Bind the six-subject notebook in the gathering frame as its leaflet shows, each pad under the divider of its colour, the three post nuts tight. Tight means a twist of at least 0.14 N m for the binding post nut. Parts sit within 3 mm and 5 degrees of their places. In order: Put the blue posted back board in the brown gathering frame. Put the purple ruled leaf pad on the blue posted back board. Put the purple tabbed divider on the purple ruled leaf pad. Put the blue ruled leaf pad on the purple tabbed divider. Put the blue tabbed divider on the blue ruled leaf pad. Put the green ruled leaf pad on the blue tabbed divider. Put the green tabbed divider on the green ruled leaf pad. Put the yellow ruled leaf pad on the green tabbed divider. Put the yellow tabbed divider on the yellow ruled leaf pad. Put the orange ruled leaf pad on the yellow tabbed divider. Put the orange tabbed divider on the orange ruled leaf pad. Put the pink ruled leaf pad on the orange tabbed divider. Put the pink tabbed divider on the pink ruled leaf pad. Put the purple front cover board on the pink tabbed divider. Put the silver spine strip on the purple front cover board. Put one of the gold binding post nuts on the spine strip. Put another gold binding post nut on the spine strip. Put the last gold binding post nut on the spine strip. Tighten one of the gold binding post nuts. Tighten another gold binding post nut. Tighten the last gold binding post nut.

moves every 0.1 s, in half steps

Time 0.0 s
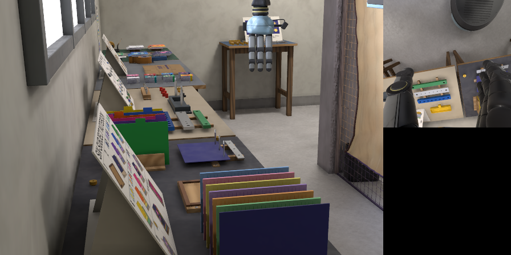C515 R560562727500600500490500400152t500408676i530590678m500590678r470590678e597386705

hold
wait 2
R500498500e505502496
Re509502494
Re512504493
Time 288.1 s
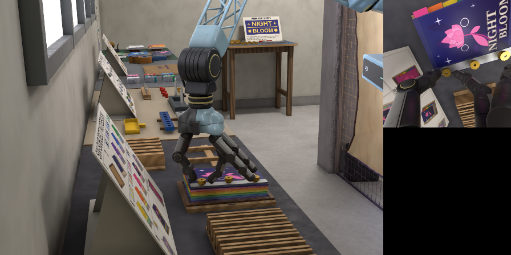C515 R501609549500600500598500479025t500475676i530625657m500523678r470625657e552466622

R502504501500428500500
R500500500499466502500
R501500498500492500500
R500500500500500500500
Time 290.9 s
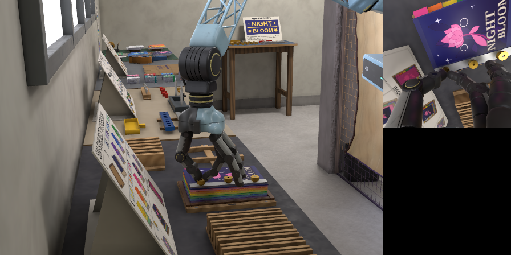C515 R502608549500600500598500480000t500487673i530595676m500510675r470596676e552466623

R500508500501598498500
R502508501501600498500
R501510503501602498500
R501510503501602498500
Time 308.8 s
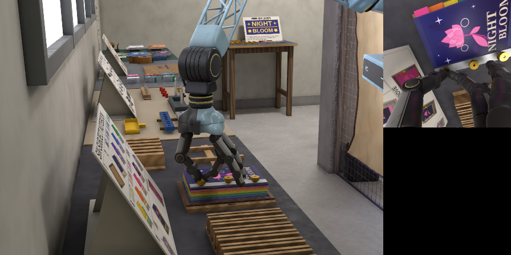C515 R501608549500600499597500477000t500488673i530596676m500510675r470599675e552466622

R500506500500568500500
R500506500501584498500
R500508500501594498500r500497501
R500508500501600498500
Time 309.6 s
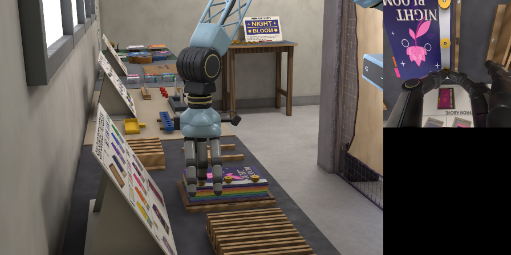C515 R501608548499600500508500400000t500488673i530595676m500510675r470595676e560458606

R502508501501606498500
R502508501499608497500
R503508502500610500500
R503508502500610500500
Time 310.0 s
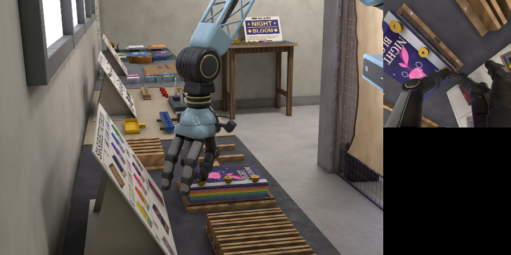C515 R500608549500600500438499422000t500488673i530595676m500510675r470595676e564456597

R504508501501610498500
R504510501501612498500
R504510501500614500500
R506510502500614500500
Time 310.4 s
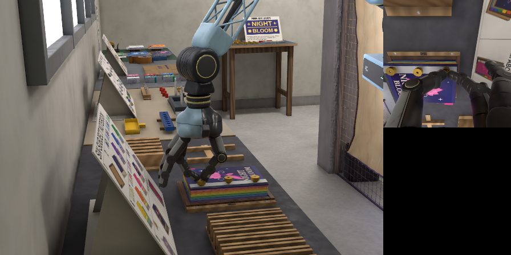C515 R500608549500600500400500500000t500488673i530595676m500511675r470595676e569455587

R504510501500614500500
R504510501501612498500
R506510499501610498500
R506510499501610498500
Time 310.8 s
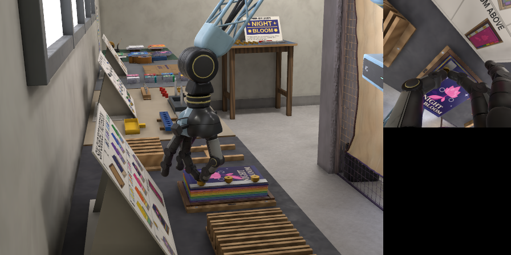C515 R500608550500600500429500571000t500488673i530595676m500510675r470595676e575455577

R506510499500610500500
R506510499502610501500e524512454
R504510498502610501500e524516454
R504510498501604498500e523520452
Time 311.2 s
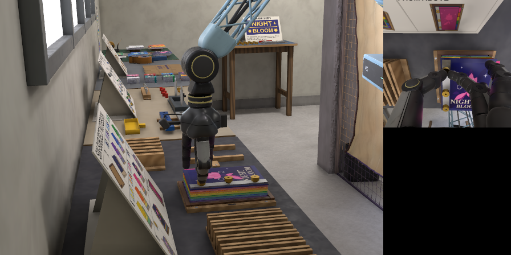C515 R501608550499600500499500600000t500488673i530595676m500510675r470595676e580457568

R504510498501570498500
hold
R501510498500506500500
hold
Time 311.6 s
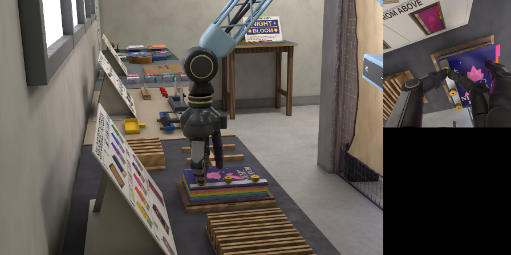C515 R501608550500600499520501598000t500488673i530595676m500510675r470595676e582458564

Rm500477488
R501508498t500508496i500507497m500484492r500507497
R502504497t500497500i500516491m500499499r500517491
R501502496t500489503i500521487m500511503r500522487
R501498496500496500500t500487503i500517489m500513503
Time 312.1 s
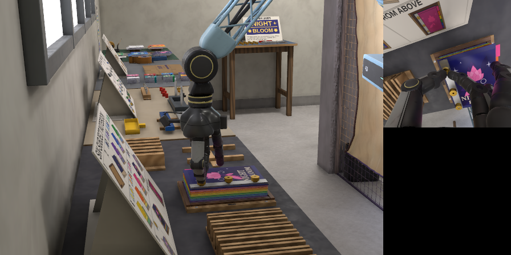C515 R501608549500600500520500598002t500486673i530608669m500512675r470610669e582458564

R501498496500462500500t500485504i500512491m500515504r500515489
R501500498500422500500i500508494m500507501
R499500502500398500500t500497501i500506495m500501501
R499500502500394500500t500501500m500499500
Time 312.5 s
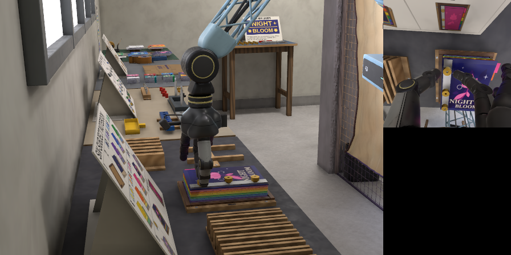C515 R501608549500600500475500597028t500473676i530622659m500524678r470624658e579456569

R500500500500394500500i500503498r500501499
R500500500498392499500
R500500500498392499500m500499500
R500500500497390501500
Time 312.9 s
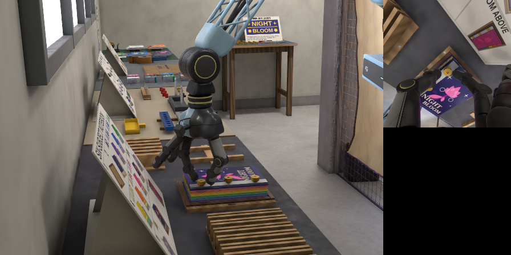C515 R501608549500600500414500551026t500474676i530625657m500524678r470624657e574455579

R501500498499390502500
R500500500500390500500
R500502500500392500500
R499502502498392499500
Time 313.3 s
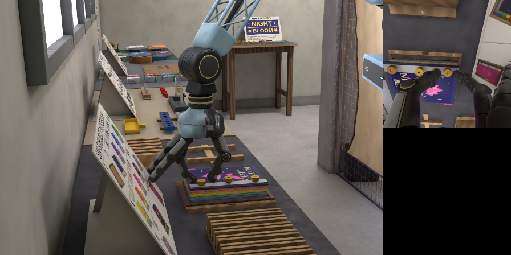C515 R501608549499600500403499475025t500474676i530625657m500523678r470624657e569454589

R501500503498390499500
R499500502500390500500
R500500500500394500500
R501500498500396500500
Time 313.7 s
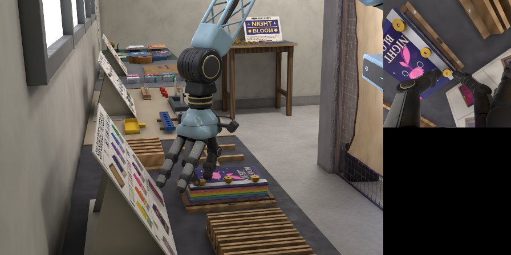C515 R501609549500600500449500414025t500474676i530625657m500523678r470624657e563456599

R500502500500396500500
R500506500498394499500
R500506500498396499500
R499504502500398500500
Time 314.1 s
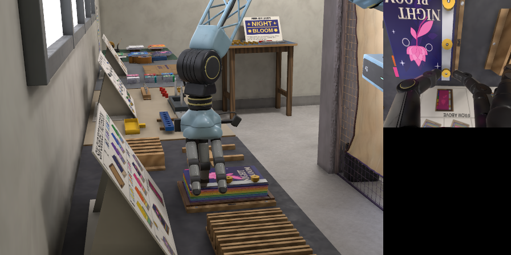C515 R501609549500600500513500401025t500474676i530625657m500523678r470624657e558460609

R502502501500422500500
R500502500499460502500
hold
hold
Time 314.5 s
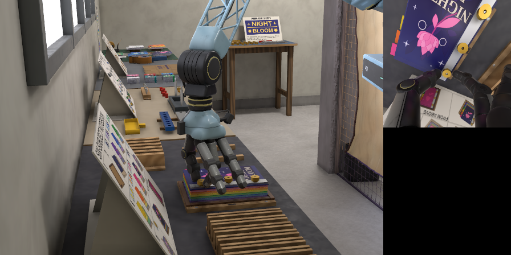C515 R501610549499600500556500417025t500475676i530625657m500523678r470624657e556462613

hold
Rt500504500m500496500
Rt500506500m500494500
Rt500506500
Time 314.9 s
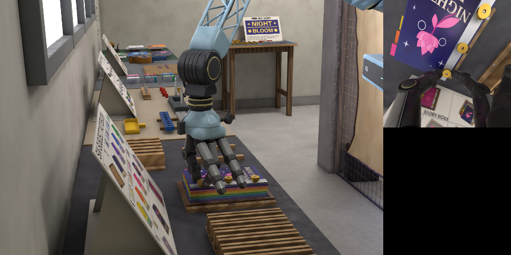C515 R501610549499600500555500416018t500478676i530625657m500519678r470624657e556462613

Rt500501500m500494500
Rt500505498m500494497
Rt500513495i500496504m500481492r500495504
Rt500521491i500493506m500471485r500493506
Rt500523490i500493506m500468484r500493506
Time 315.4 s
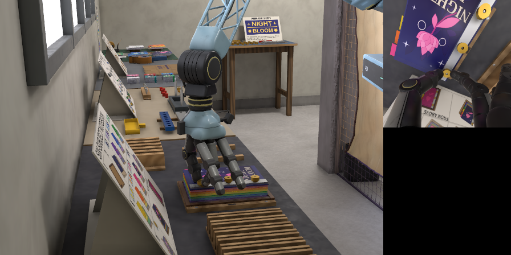C515 R501610549499600500555500416014t500479676i530621660m500517678r470621660e556462613

R501498498i500492506r500492506
R499498497i500492506r500492506
R499498497i500492506r500492506
Ri500492505r500492505
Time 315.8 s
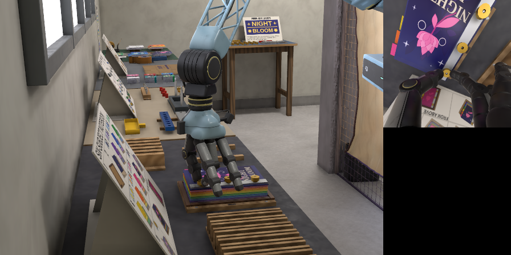C515 R501609549499600500555500416012t500480675i530611668m500516677r470611668e556462613

Ri500492505r500492505
R500506500499500497500t500518492i500494504m500475487r500493504
Ri500494503r500493504
Rt500514494i500496502m500477488
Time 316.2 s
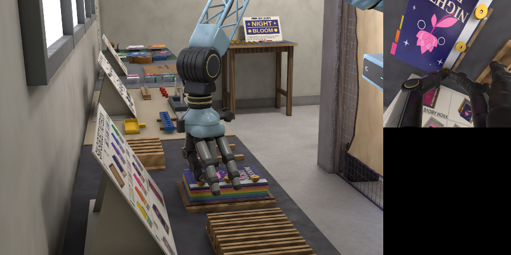C515 R501608548500600500555500417000t500487673i530604673m500509675r470603673e556461613

hold
R501508503i500496502m500476487r500497501
R501506503500502500500
R501504503500508500500r500497501
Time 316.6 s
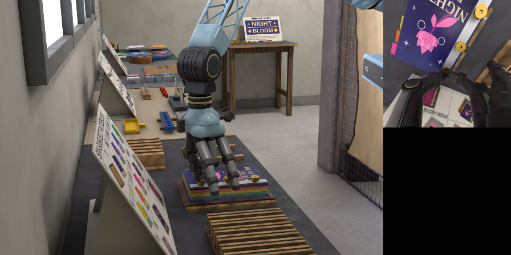C515 R501608548500600500554500416000t500487673i530598675m500509675r470598675e556461613

R501504503500520500500i500497501r500497501
R499506502501538498500
R499506502501558498500
R499508502501576498500i500498500
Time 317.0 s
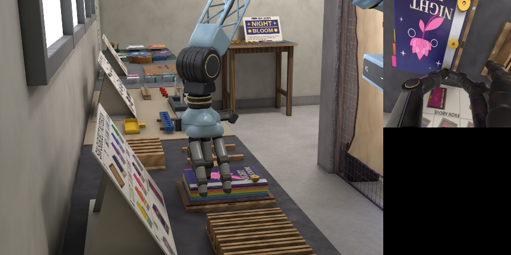C515 R501608548500600500526500404000t500487673i530596676m500509675r470595676e558460610

R501508503500592500500
R501510503500602500500
R501510503501608498500
R501510503501610498500
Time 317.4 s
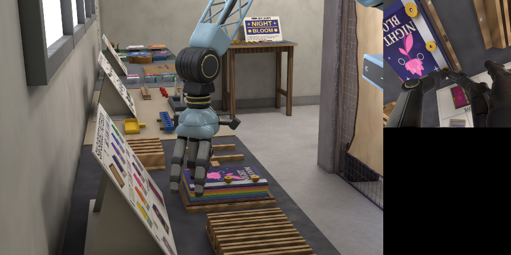C515 R500608548500600500457500410000t500487673i530594676m500509675r470595676e562457601

R502510504500610500500
R503510502500610500500
R503510502500592500500
R503510499500556500500
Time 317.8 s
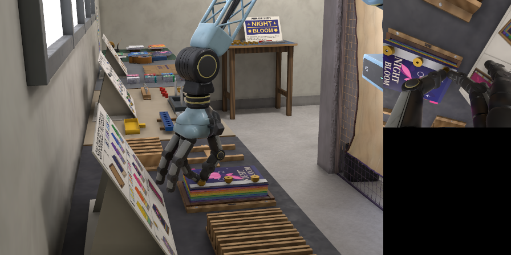C515 R500608549500600500409500458000t500487673i530594676m500510675r470595676e567455592

R503510499500524500500
hold
hold
R503510499498512499500
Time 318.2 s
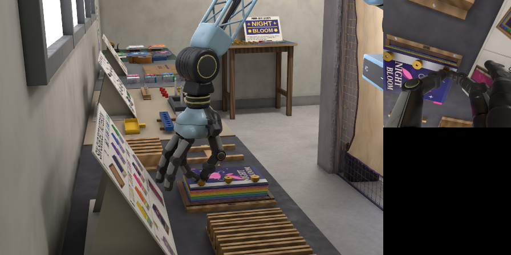C515 R500608549500600500407500462000t500487673i530594676m500510675r470595676e567455591

R503512499498524499500
R503512499500530500500
R503512499500530500500
R503512499500530500500
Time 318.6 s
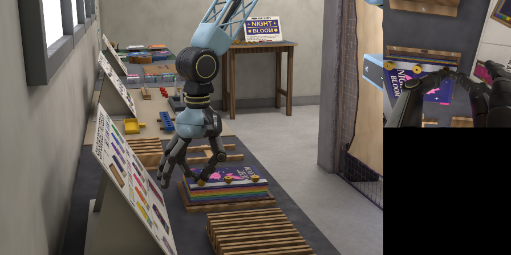C515 R500608549500600500402500482000t500487673i530594676m500510675r470595676e568455589

R503512499500530500500
R503512499500530500500
R503512499500528500500
R503512499500518500500
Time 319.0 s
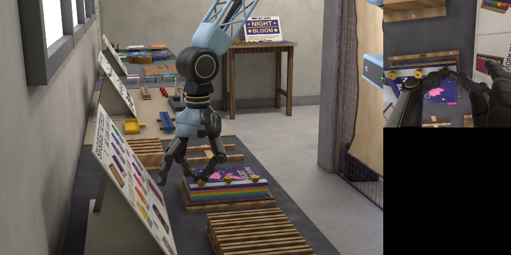C515 R500608549500600500400500499000t500487673i530594676m500510675r470595676e570455586

hold
hold
R503512499500514500500
R503512499500526500500
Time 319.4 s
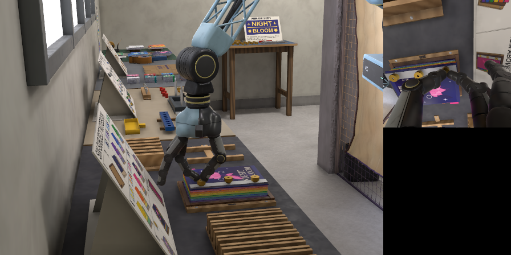C515 R500608549500600500400500504000t500487673i530594676m500510675r470595676e570455585

R503512499500532500500
R503512499500532500500
R503512499500532500500
R503512499500530500500
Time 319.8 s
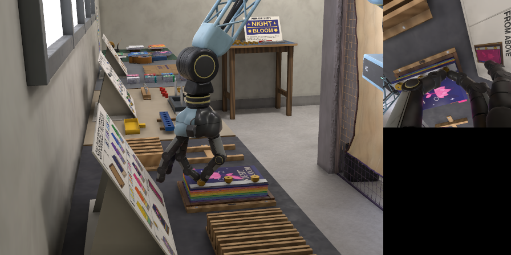C515 R500608550500600500404500528000t500487673i530594676m500510675r470595676e572455583

R503512499500522500500
hold
hold
R501510498i500501500m500476487
R503506499t500507496i500508497m500485492r500507497
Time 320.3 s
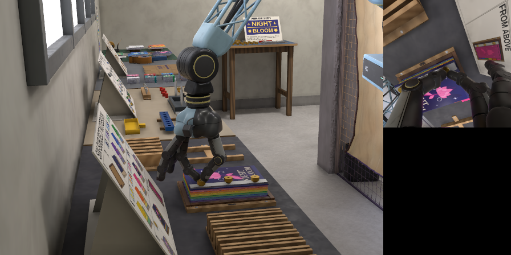C515 R500608550500600500406500534000t500487673i530595676m500510675r470595676e572455582

R504498498t500494500i500521488m500503499r500520489
R504490498500494500500t500485502i500521487m500515502r500522486
R504486498500456500500t500483503i500520486m500518503r500522484
R502484501498416499500t500488503i500514490
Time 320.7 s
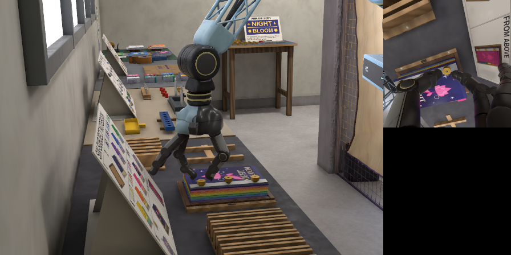C515 R501606549500600500401500515025t500475675i530619661m500523677r470620660e572454583

R503486502498394499500m500506501
R505486503500390500500
R513488502500390500500
R518494502498390499500
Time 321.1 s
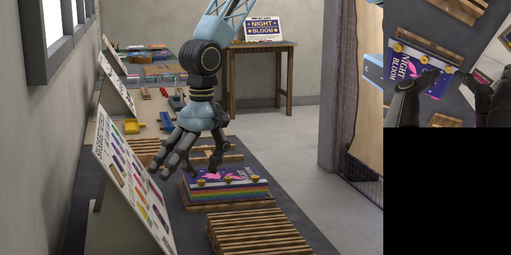C515 R502604549500600500414500448032t500471676i530625657m500527678r470625657e569452593

R521500505498390499500
R525500505498390499500
R531498504500390500500
R533500505500392500500
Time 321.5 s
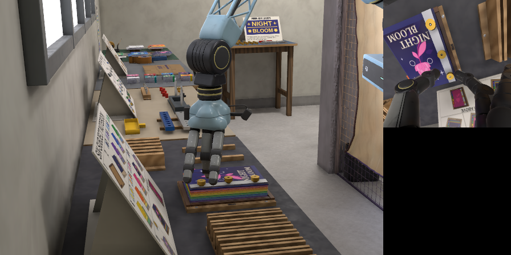C515 R507604550500600500477500403032t500471676i530625657m500527678r470625657e566451604

R533500505498392499500
R531502504498390499500
R531500504500390500500
R528500505500392500500
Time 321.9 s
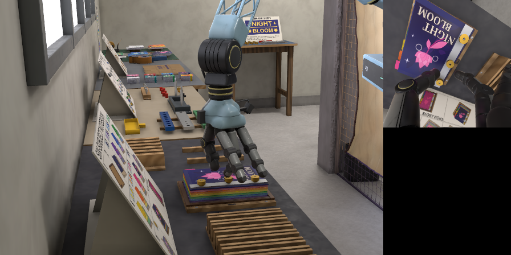C515 R514604551500600500553500415032t500471676i530625657m500527678r470625657e563451614

R525500502498394499500
R518500505498396499500
R513500502500398500500e478524550
R509500501500400500500e476528549
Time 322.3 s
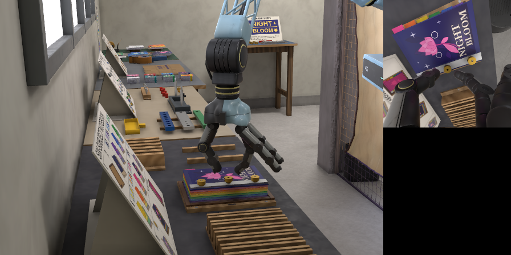C515 R518604551500600500599500484032t500471676i530625657m500527678r470625657e559454623

R503506499498402499500
R502512501498402499500
R501514498499404502500
R500516500499404502500
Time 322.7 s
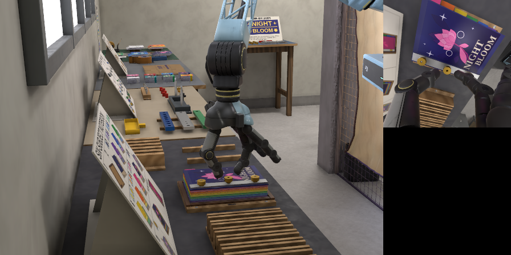C515 R518606551500600500586500551032t500471676i530625657m500527678r470625657e554461632

R502514501500412500500
R499510502500446500500
hold
hold
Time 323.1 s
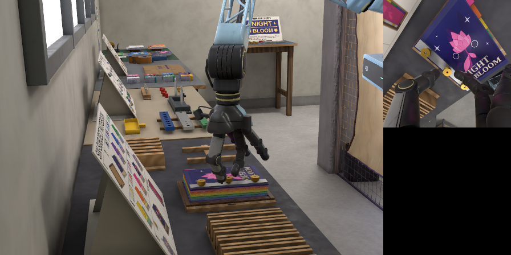C515 R518608551500600500564500576032t500471676i530625657m500527678r470625657e551466635

hold
R501504503500500500500t500503500m500498500
R502508501t500506500m500496500
R502508501m500496500
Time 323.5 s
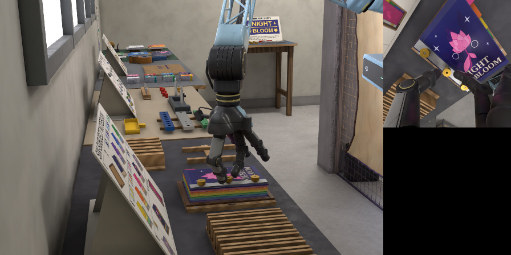C515 R518608552500600500564500576028t500474676i530625657m500525678r470625657e551466635

Rt500506500m500496500
Rt500506500m500496500
Rt500506500m500496500
Rt500501499m500496500
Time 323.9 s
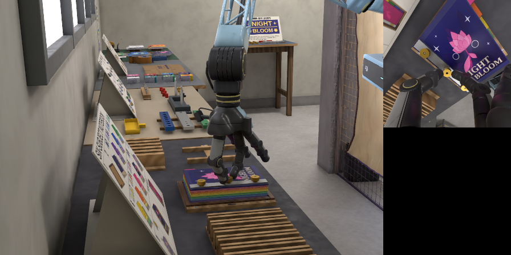C515 R518609552500600500565500576017t500479677i530625657m500520678r470625657e551467635

Rt500500499m500496500
Rt500503499m500498500
Rt500507498i500498502m500495498r500497503
R502502501500504500500t500510497i500494505m500491496r500493506
R502502501500510500500t500510497i500491507m500490496r500493506
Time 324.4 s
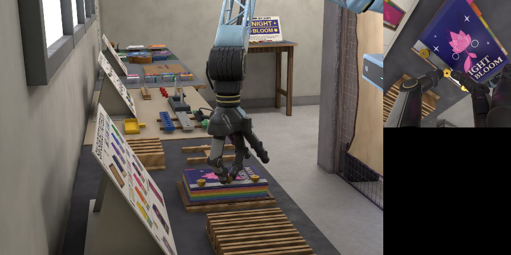C515 R518609552500600500566500575014t500480676i530621660m500518677r470621660e551467635

R502502501500520500500i500492506r500492506
R502502501500530500500i500492506r500492506
R502502501500548500500i500492505r500492506
R502502501501566498500i500492505r500492505
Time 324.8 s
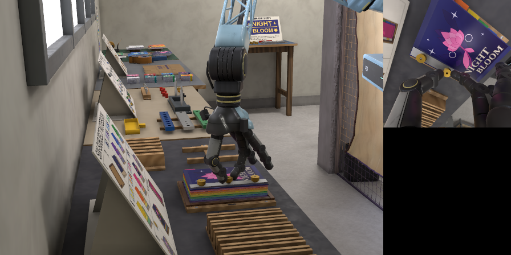C515 R518609552499600500583501555014t500480676i530610668m500518677r470611667e552464633

R502502501501578498500i500492505r500492505
R503502499501582498500i500492505r500492505e514480473
R504502501500576500500i500492505r500492505
R504502501500564500500i500492504r500492504
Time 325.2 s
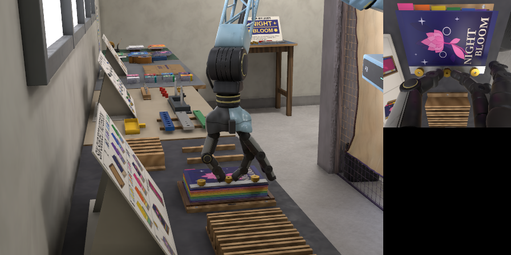C515 R518609552500600500600500504014t500480676i530601673m500518677r470602673e555460627

R504502501501538498500
R503502499i500496502
Ri500497501r500497501
hold
